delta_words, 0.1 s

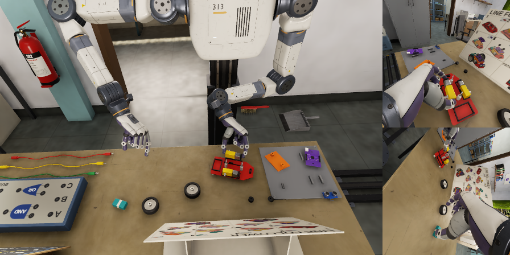R -247 644 557, -20 88 -44, 95 6 -31, 49, tips 15 3 124, 15 90 126, 6 44 74, -10 40 66, -21 39 60. L 119 708 577, -22 72 -65, -95 1 33, 39, tips 15 -10 125, 15 -83 125, 6 -45 64, -10 -43 56, -22 -41 51. Base. Camera 771, -5 70 72, 100 7 0

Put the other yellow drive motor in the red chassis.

R right 0 close 1t500500500i500501500m500500500r500500499l500500499 L right 3 down 14 near 1 tipnear 1 ccw 2 tipleft 1 close 15t501486499i501515499m500499499r500500500l501500500 B500500500
